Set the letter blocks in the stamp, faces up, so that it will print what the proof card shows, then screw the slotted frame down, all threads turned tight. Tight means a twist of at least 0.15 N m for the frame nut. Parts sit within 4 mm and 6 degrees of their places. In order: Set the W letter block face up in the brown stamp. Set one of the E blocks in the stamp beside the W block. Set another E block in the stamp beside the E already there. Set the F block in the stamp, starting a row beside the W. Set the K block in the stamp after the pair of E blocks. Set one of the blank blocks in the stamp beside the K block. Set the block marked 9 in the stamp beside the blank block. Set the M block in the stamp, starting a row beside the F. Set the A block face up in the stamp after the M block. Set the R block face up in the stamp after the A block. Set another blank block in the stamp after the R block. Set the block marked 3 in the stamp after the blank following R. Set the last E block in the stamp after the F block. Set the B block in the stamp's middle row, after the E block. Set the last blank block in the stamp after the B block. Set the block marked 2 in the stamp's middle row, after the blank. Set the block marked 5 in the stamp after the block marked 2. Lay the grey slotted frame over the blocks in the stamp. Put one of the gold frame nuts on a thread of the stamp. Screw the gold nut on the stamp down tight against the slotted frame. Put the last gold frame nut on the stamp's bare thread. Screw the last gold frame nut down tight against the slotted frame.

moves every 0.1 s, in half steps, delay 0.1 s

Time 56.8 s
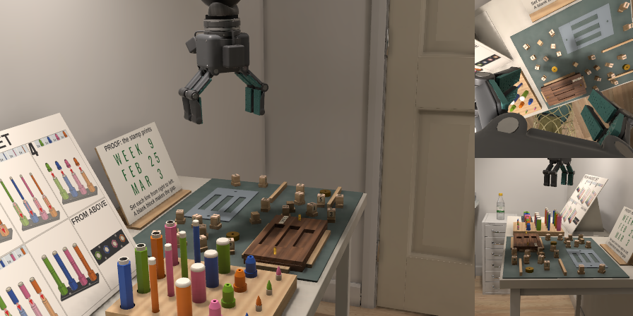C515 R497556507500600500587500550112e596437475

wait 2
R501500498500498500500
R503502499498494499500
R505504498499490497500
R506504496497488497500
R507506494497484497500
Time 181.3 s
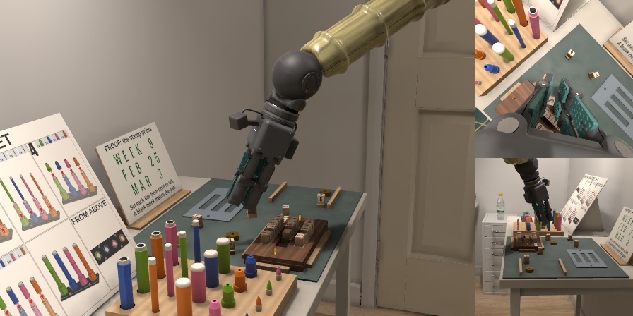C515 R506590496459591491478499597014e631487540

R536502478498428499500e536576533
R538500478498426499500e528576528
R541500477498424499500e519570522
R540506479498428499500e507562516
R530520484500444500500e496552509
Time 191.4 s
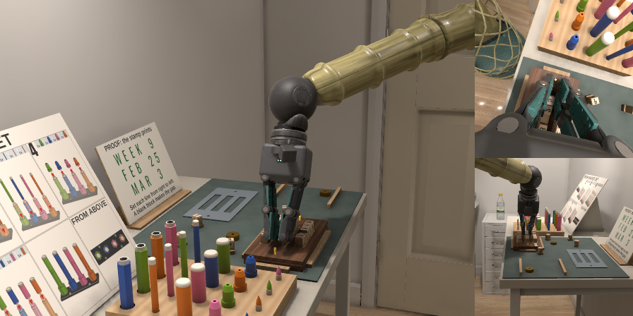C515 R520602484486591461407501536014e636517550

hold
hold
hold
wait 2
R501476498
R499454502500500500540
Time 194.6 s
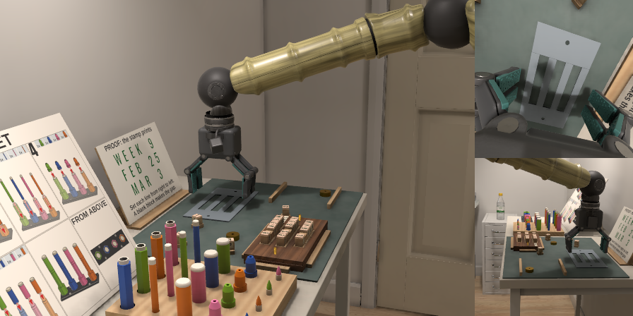C515 R493608554500600500406500535112e608517540

R501528498
R499520497
R500512500
R502508501
hold
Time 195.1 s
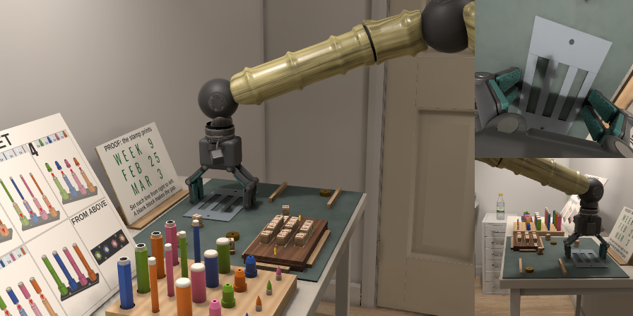C515 R494614554500600501406500535112e607519539

hold
R500498500500500500481
hold
hold
hold
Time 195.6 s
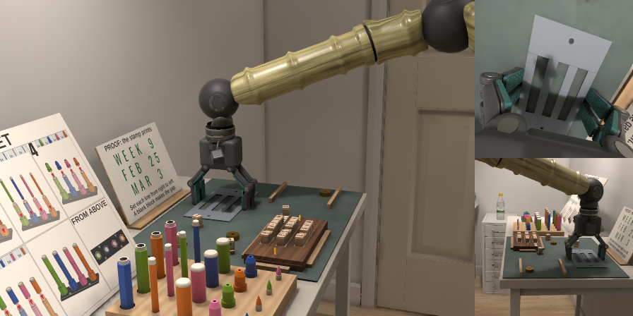C515 R494613554500600501406500535104e607519539

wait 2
R500496500
R500488500
R498468499e504486500
R501452496e508478501
R508442484e518466503
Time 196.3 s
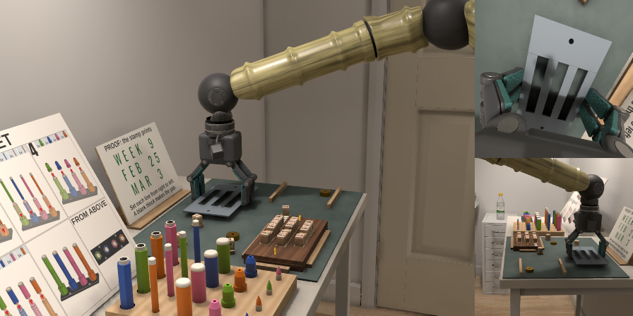C515 R494609554500600501406500535103e608518539

R516440470e524460505
R527452446e532456506
R539470427e538460508
R548484414e539464509
R551494406e536470507
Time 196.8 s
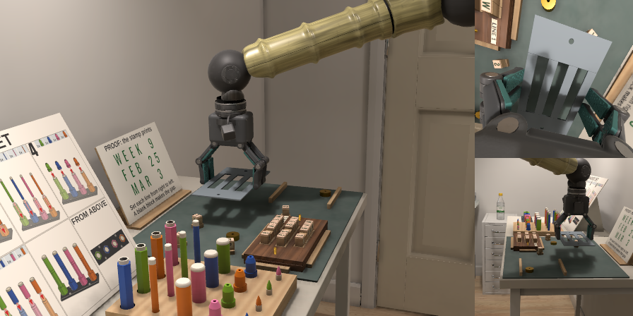C515 R501597540500600502406499535103e615507541

R553500402e530474505
R553500401496500499500e529472503
R553500401e525474501
R552500404e520474499
R547498411e515478499
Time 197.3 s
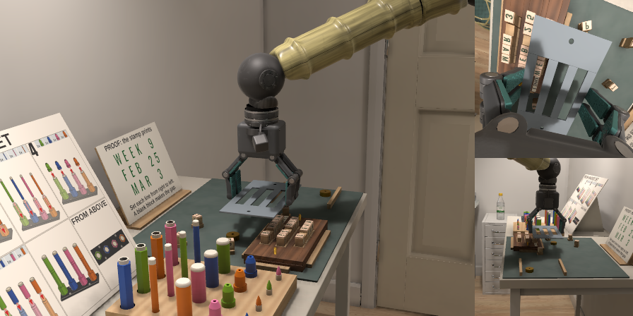C515 R516597514500600501406499535103e624499542

R542502420e511484500
R532514439498500499500e503496499
R522528459
R511524478
R503510493
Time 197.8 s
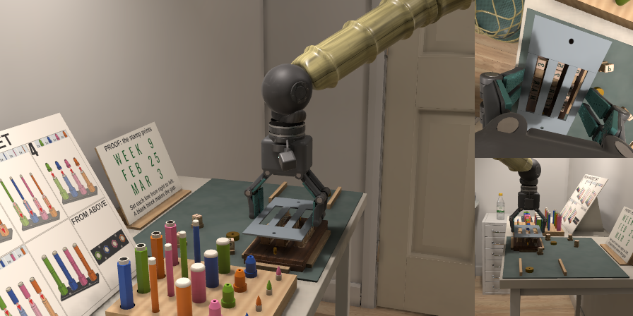C515 R525601497500600500406500535103e626495542

R501504498
hold
hold
hold
hold
R499502502
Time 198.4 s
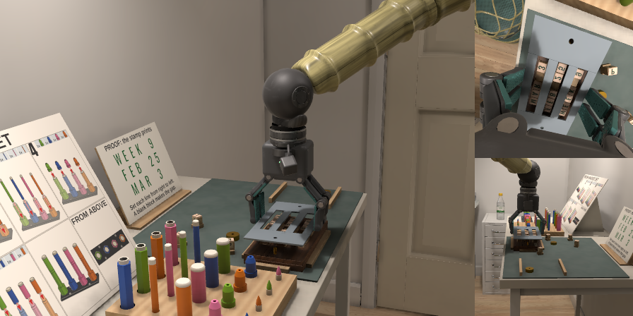C515 R525602497500600500406500535103e625496542

R499504502501502498500
R500506500
R498506499
R500506500
R500506500
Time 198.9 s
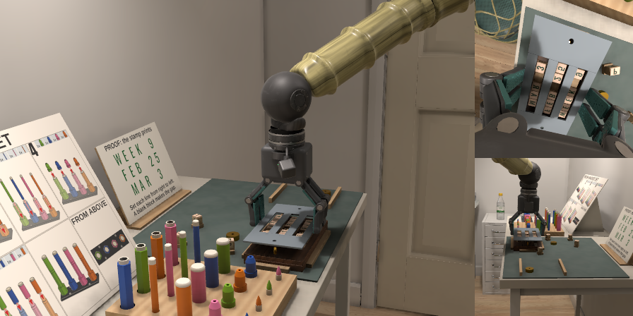C515 R525604497501600500407501536103e624496541

R500506500
R500508500
R500506500
R500506500502500501500
R499504497
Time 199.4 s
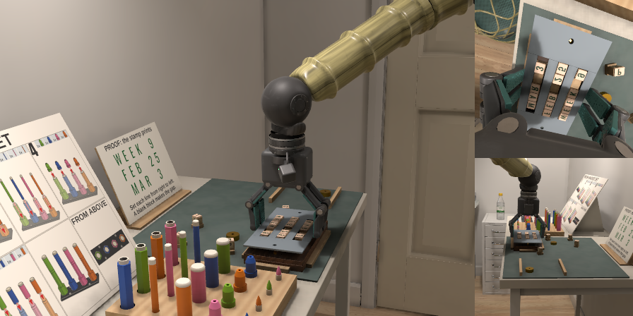C515 R525606497501600500407501536103e624497542

hold
R500500500
hold
hold
hold
R500504500
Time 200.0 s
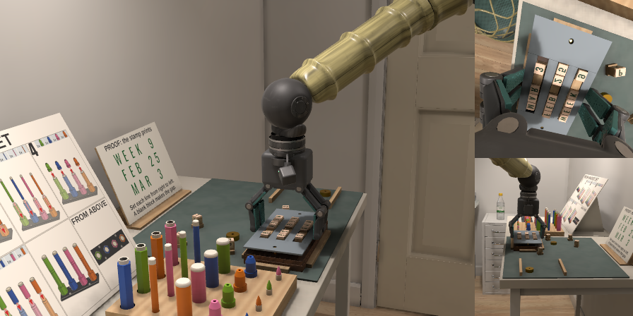C515 R525606497501600501407500536103e623497541

R500508500e500512504
R501510498
R501508498
hold
R500502500500500500510
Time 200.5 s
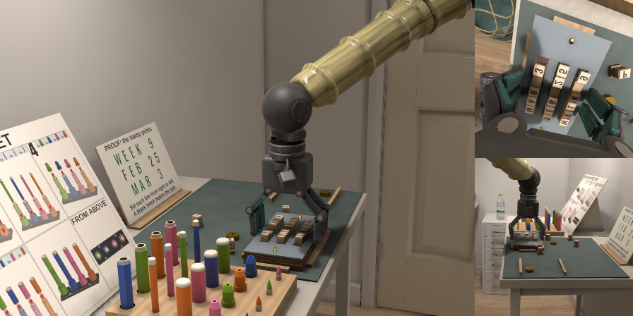C515 R525608497501600501407500536103e623499542

hold
hold
hold
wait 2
R498476499
R496452500500500500460
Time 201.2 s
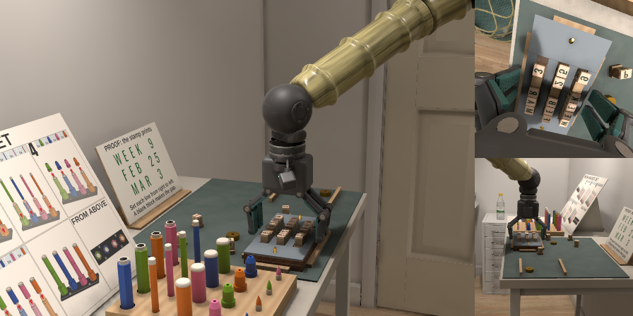C515 R525609497501600501407500536112e623499542

R484440502500498500460e507474494
R467442507500496500460e494486493
R444462513500496500460
R423486515500496500468
R414498516498494499500
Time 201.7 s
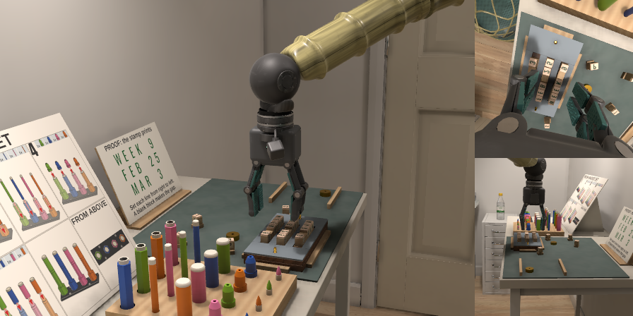C515 R518595499500600501406500534057e621494540

R418504518499494502500e444530485
R437526512499496502500
R458548508499496502500
R477540504
R493520502
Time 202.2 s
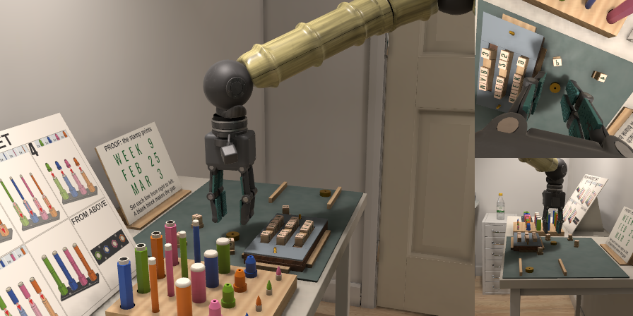C515 R499600503501600499404501530040e607502536

hold
hold
R500502500
hold
hold
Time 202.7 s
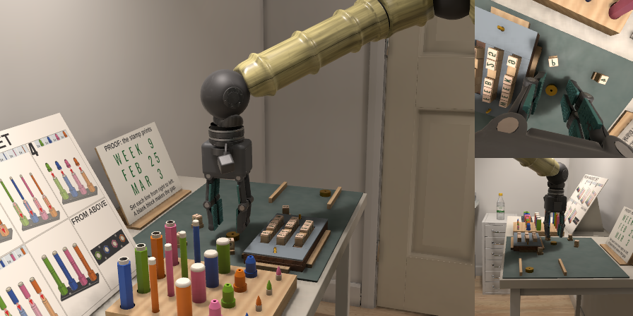C515 R498603503500600500404500529040e606503535

hold
R502514501500500500494
R502526501e497518503
R502528501e497520503
R500522500e496512500
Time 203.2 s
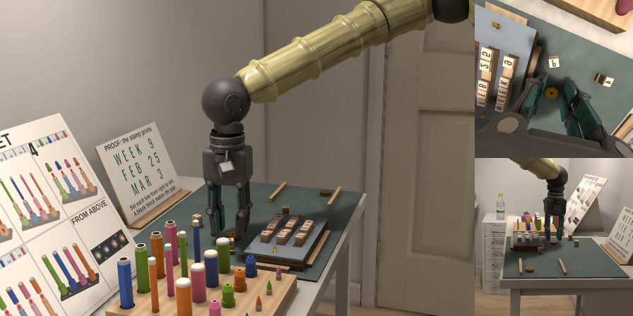C515 R498606503500600499404500529034e606505536

R501514498e496510500
R501508498502500501487
hold
hold
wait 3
R500494500
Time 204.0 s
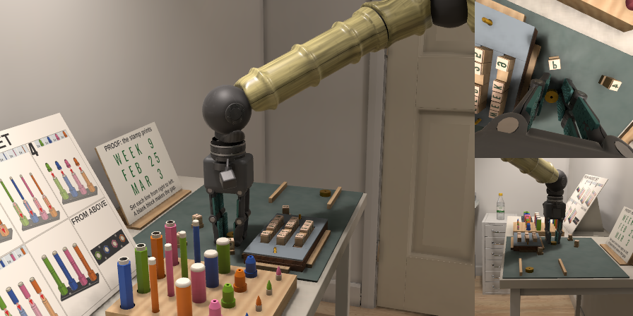C515 R498609503500600500404500529024e605507536

R500476500
R501456498500498500500
R508442490500488500500e515474501
R515442482500474500500e518476503
R528464472498454499500e521484506
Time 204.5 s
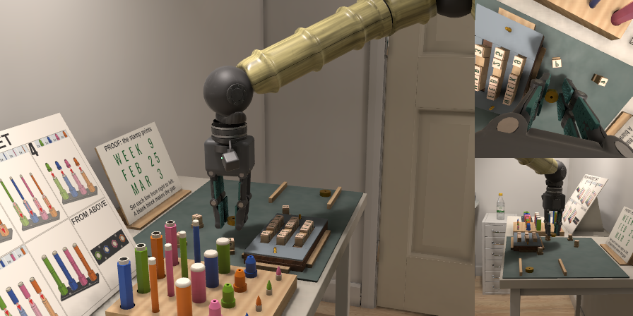C515 R500599502499600500403499523024e607502536

R539488461499436497500e522500511
R546500453500426500500e525506514
R551500451500418500500e527506515
R552498454500414500500e528508515
R549500457498414499500e522506511
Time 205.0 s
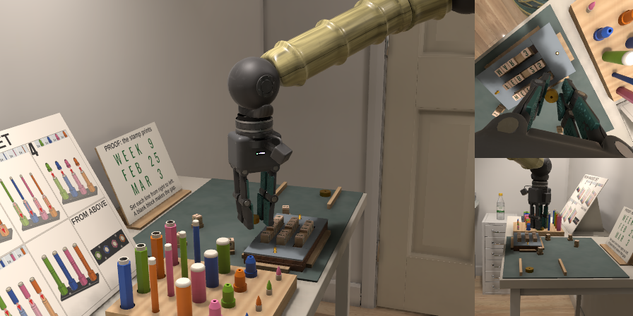C515 R511596490500600501409500458024e614501539

R548500459499414497500e520506510
R545500462501416498500e521510512
R541500466500420500500e516510508
R532500472498430499500e514508508
R524508477498448499500e507510505
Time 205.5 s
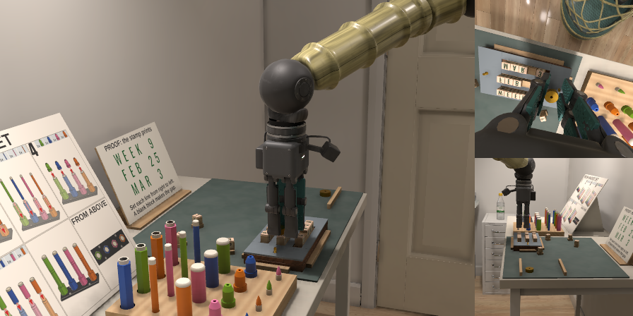C515 R524596480500600500466500406024e620503542

R517516485500464500500e504516506
R507516494500482500500e497510501
R501510498e499506502
R501504498
R501502498
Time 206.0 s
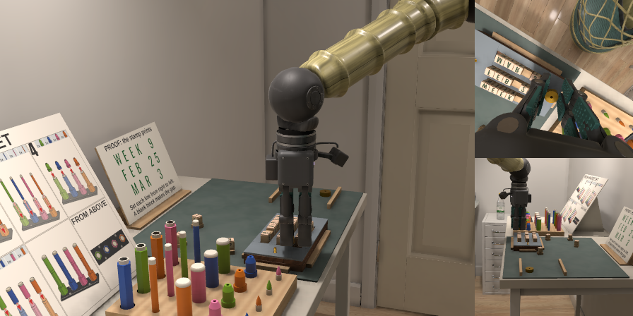C515 R526600477500600500488500401024e621505543

hold
hold
R500500500
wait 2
R484500502
R471500504
R473502503
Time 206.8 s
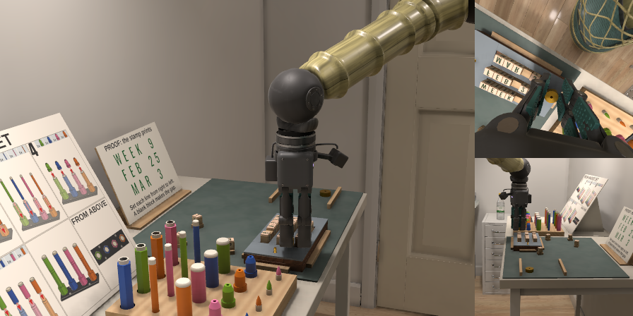C515 R525600478500600500488500401024e620506543

R485506501
R495506502
R497504501
R500504500
R501506498
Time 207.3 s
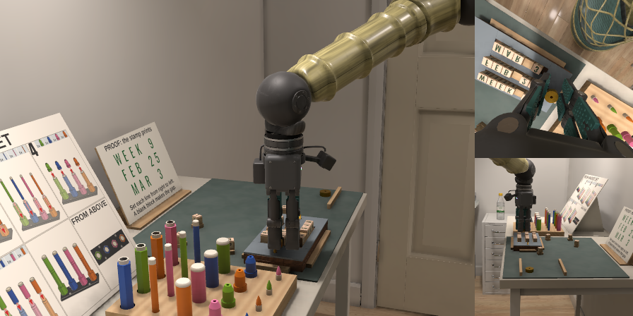C515 R521601478500600500487500401024e617507541

R501506498
R500504500
R500502500e501510503
hold
hold
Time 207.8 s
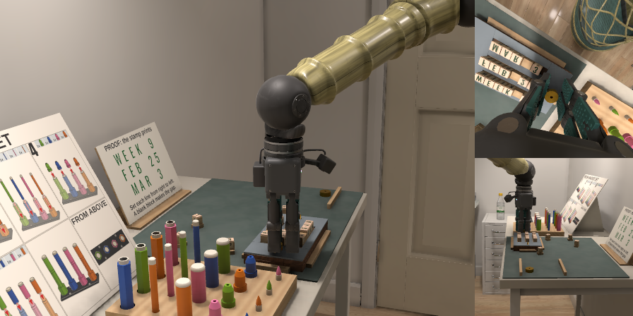C515 R521602478500600500488500401024e617508542

hold
R500502500
R500506500500504500500
R500504496500530500500
R497502492500560500500e491492495
R495502490501582498500
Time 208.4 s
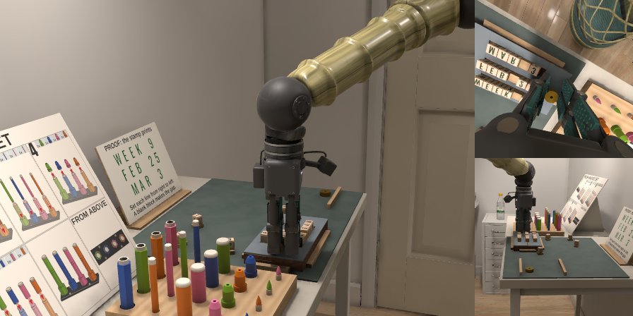C515 R521603478500600500478500402024e616508541

R493502491500592500500e487488491
R490502492500598500500e487490491
R490502494500600500500e485488490
R487502495500602500500e485484490
R486502497500604500500e485482488
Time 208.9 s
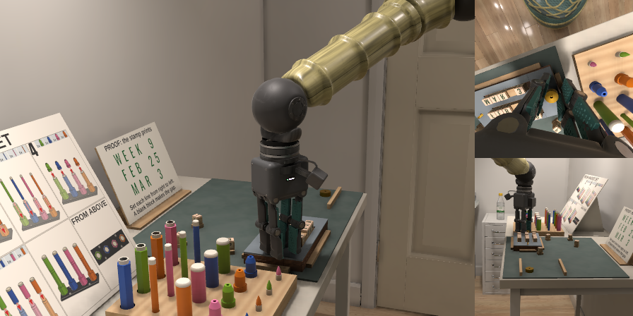C515 R519603475500600500412500453024e612504539

R487502499500604500500e487482489
R488502504500604500500e489482489
R487502506500606500500e488478487
R488502508500606500500e490476487
R490502509500606500500e492476488
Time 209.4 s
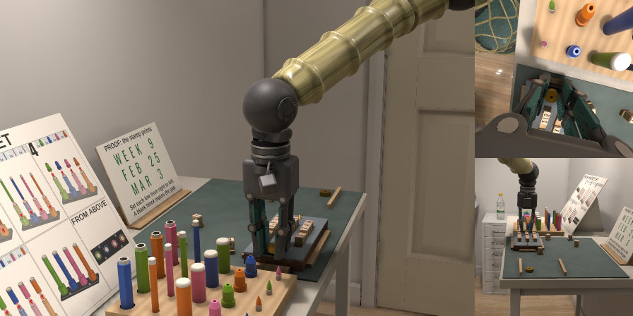C515 R516603475500600500412500548024e609499535

R493502512500608500500e492474486
R495502513502606501500e494474487
R497502514503606499500e493470484
R499502513500606500500e497470486
R502502511500594500500e499470487
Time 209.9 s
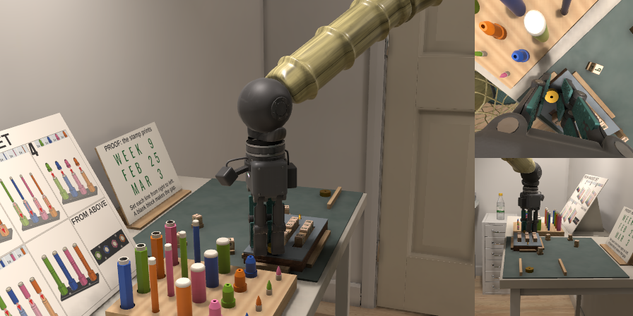C515 R514603478500600500494500600023e607491532

R502502507502552501500e497482490
R501502503502516501500
hold
hold
R498500499500490500506
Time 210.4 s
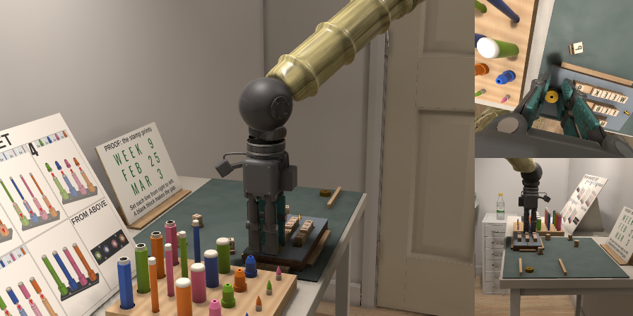C515 R514603480500600500538500592023e607487530

R499500497500474500500
R498500493500440500500e501518509
R498498489500410500500e501530513
R501498487500396500500e503532514
R503500486502394501500e505530515
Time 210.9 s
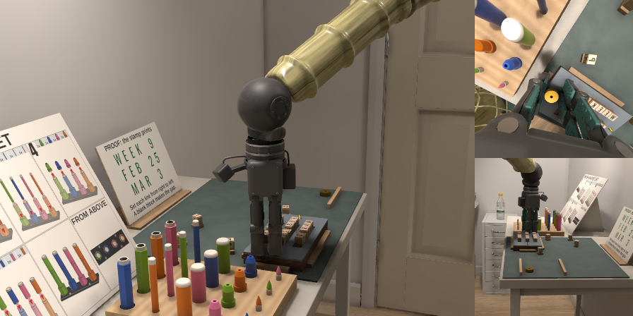C515 R514603479500600500497500600029e607491532

R507500488500392500500e504528512
R509500488500392500500e509526514
R510500491499394502500e510524513
R511500494499392502500e512522513
R512500496500394500500e512522513
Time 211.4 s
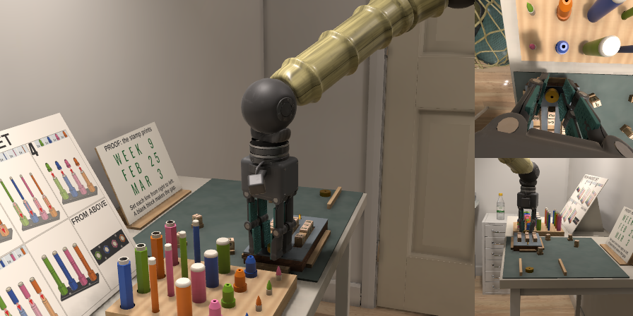C515 R516603476500600500413500550029e609499536

R511500498500396500500e511518511
R513500499500396500500e513520511
R514500503500398500500e515520512
R510500506500398500500e515518512
R510500508500398500500e516520513
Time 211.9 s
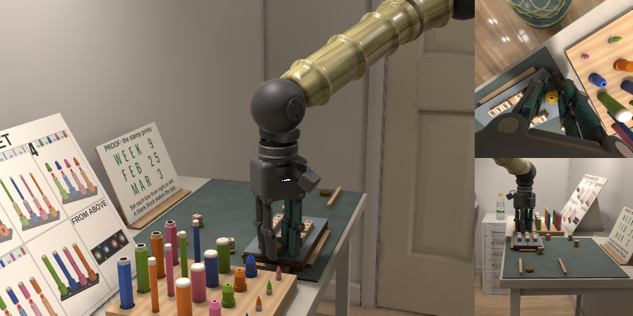C515 R519603475500600500411500455029e613504539

R508500507500402500500e513516509
R505500508500416500492e513512509
R502500505500456500500
R500500500500500500500
R497500497500530500500
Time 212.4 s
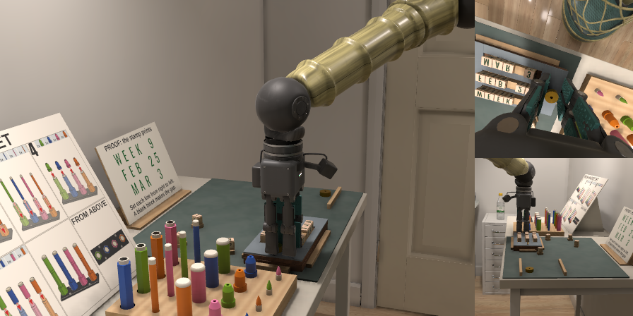C515 R521603477500600500467500406023e616508541

R496500494500554500500e493492495
R495500492500578500500e491492495
R493500491500596500500e487486491
R490500494500602500500e484482487
R489502496500602500500e484482487
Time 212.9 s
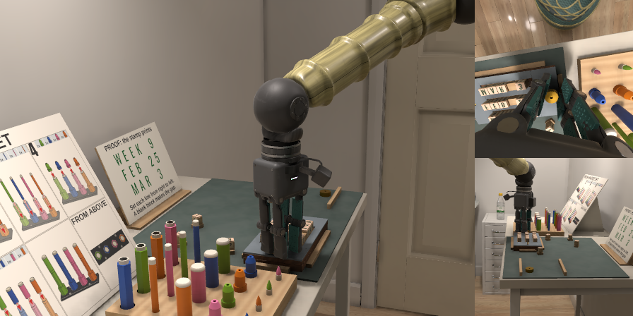C515 R520603476500600500421500439023e613505540

R488502498500602500500e485482488
R487502501500602500500e485482488
R488502504501602498500e487482489
R489502506500604500500e488480487
R490502509500606500500e492478488
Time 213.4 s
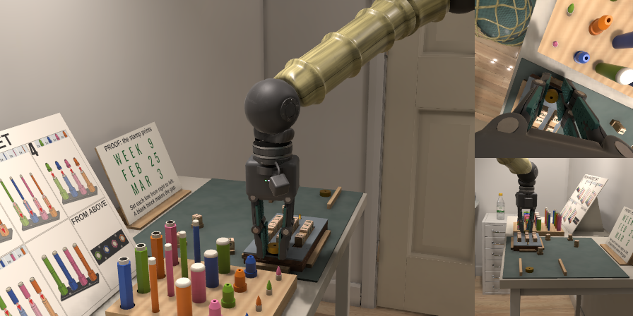C515 R516603475500600500405500530023e609500536

R491502512500606500500e494476489
R493502512501606498500e492472486
R495502513501606498500e492472486
R499502515503606499500e496472488
R501502515502606501500e497468486
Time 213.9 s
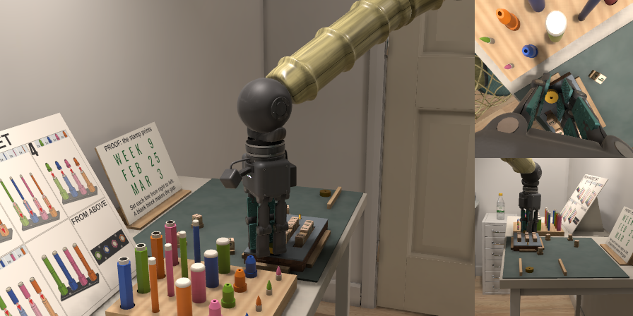C515 R514603478500600499475501597023e607494533

R504502512502594501500e497470486
R503502508501554498500
R501502503501516498500
hold
hold
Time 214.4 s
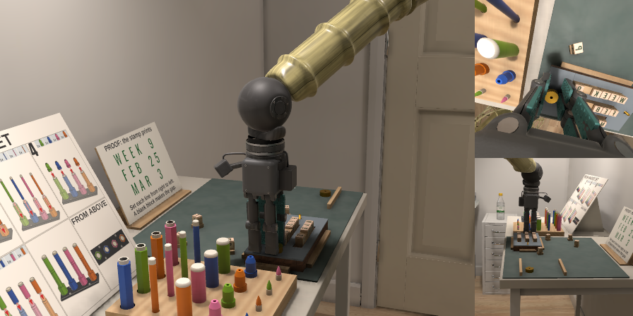C515 R514603480500600499538500592023e607488531

R500500500500490500506
R499500497500474500500
R498500493502442501500e500516506
R499500487502410501500
R501500485500396500500e503532514
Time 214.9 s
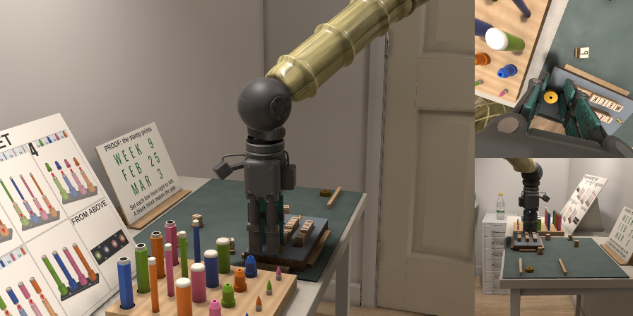C515 R514603479500600500516500599029e607490531

R503500486500392500500e505532515
R506500490500394500500e506528513
R509500488500392500500e508526514
R509500488500392500500e509526514
R511500494500394500500e512524513
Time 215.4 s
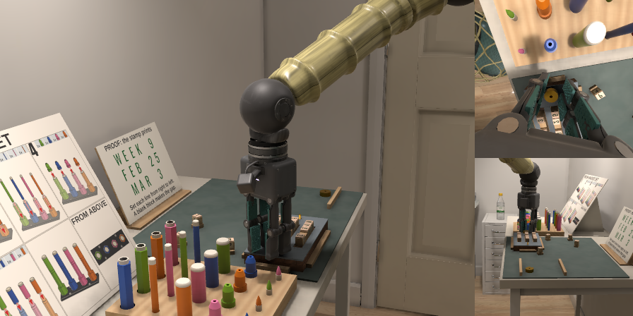C515 R515603476500600500425500566029e608498535

R512500496500394500500e513518511
R513500499500396500500e513518511
R513500501500396500500e518520515
R512500502498398499500e515520512
R510500506500398500500e516518513
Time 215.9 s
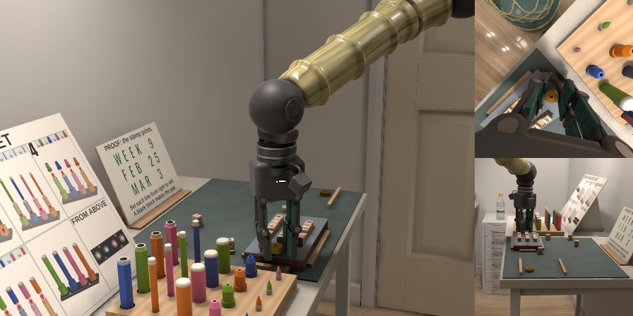C515 R519603475500600500404500473029e612504538

R510500508500400500500e513514509
R509500510500400500500e515516510
R505500508500414500492e513514509
R503500503500456500500
R501500498500500500500
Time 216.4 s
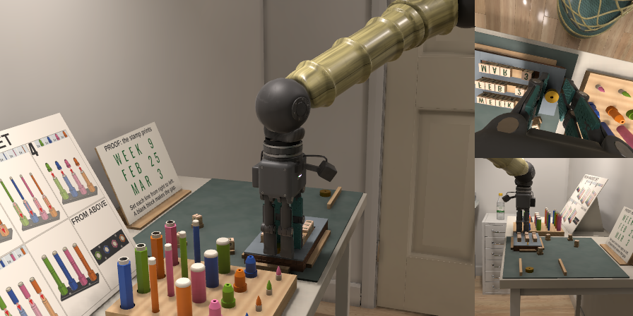C515 R521603477500600500463500407028e616508541

R497500497500532500500
R496500494500554500500e491494495
R495500492500578500500e491492495
R491500490500594500500e485488490
R490500492500600500500e487486491
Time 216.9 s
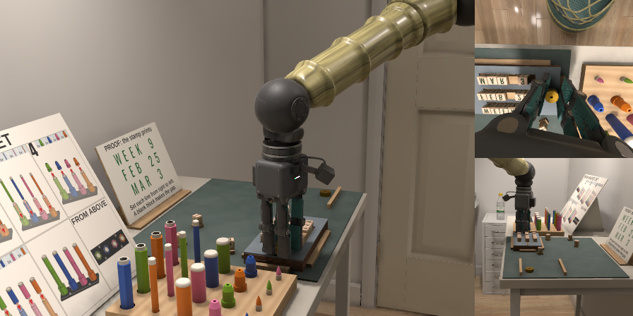C515 R520603476500600500433500425023e614506540

R487500495500602500500e484482487
R488500498500602500500e485482488
R487500499500600500500e487482489
R487500501500602500500e487480489
R487500506500606500500e489480489
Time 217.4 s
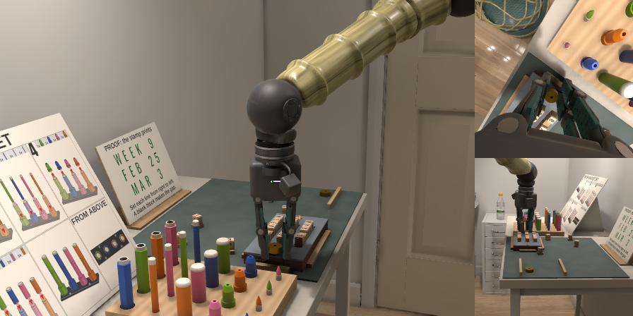C515 R517603475500600500401500511023e610502537

R488500508500606500500e492478488
R490500509500606500500e494478489
R493500512500606500500e494478489
R495500513500608500500e494472487
R497500514501606498500e493468484
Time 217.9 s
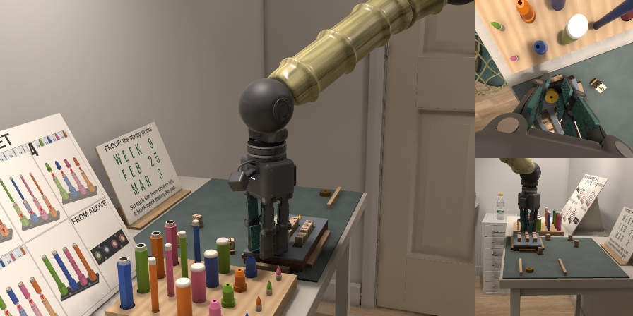C515 R514603477500600500456500590023e608496534

R501500513501606498500e495468485
R502500511503592499500e498472489
R502500507502552501500e497482490
hold
hold
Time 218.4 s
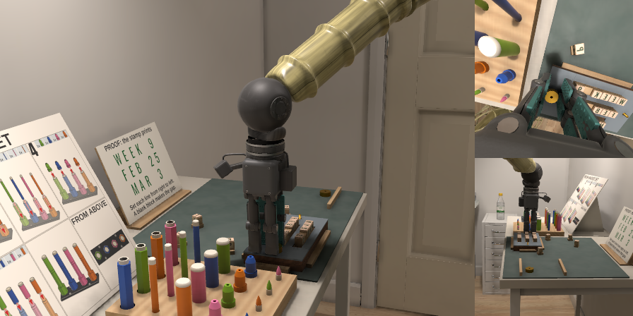C515 R514603480500600500537500593023e607489531

R500500500500490500506
R499500497500476500500
R498500493500442500500e500516506
R499500487500410500500e501530513
R501500485502396501500e503532514
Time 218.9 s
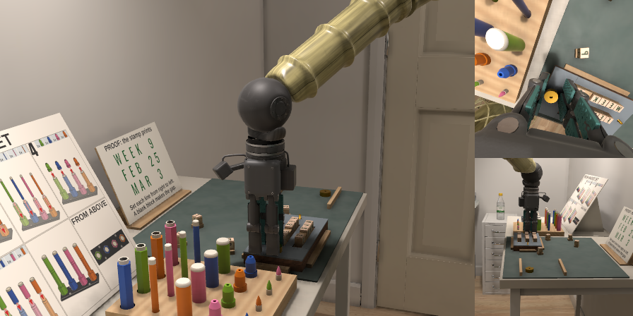C515 R514603479500600500516500599029e607490532

R504500489502394501500e504528512
R507500488500394500500e506528513
R509500488500394500500e506524511
R508500490500394500500e508524512
R509500493500396500500e510522513
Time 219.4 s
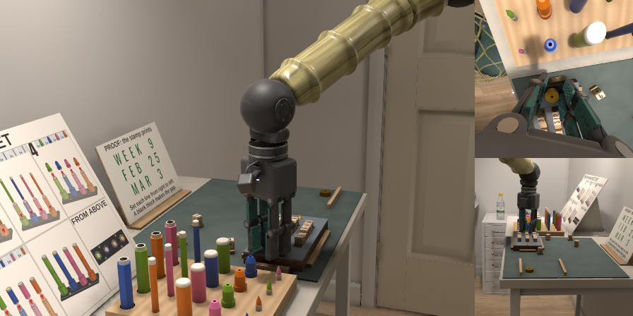C515 R515603476500600500425500567029e608498535

R512500496500398500500e512520513
R513500499500398500500e513516511
R513500501500398500500e515518512
R512500502500398500500e516518513
R511500504500398500500e516518513
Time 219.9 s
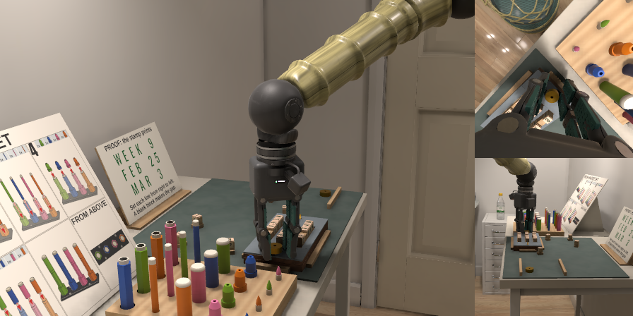C515 R519603475500600500403500475029e612504538

R510500506500398500500e513514509
R509500510500400500500e515516510
R505500508500412500492e513514509
R502500505500452500500
R500500500500494500500
